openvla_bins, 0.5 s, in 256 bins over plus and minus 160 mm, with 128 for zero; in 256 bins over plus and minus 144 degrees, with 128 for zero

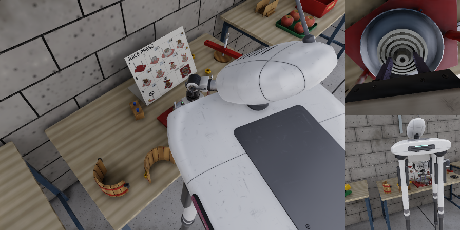R 103 -19 1286, 1 59 81, 87 -41 29, 54. Base. Camera 1806, 0 -59 -81

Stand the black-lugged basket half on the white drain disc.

94 94 78 128 126 126 125 128 128 128
